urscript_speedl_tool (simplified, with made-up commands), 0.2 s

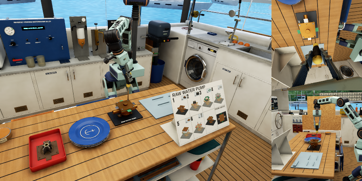R -26 478 987, 31 93 21, -60 2 80, 32. Base. Camera 745, 2 50 87, 100 -5 0

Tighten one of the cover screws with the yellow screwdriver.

speedl(in_tool([-0.004, 0.010, 0.001, 0.42, 0.01, 1.11]), a=5)
rq_move(254)
set_base([0.000, 0.000, 0.00])
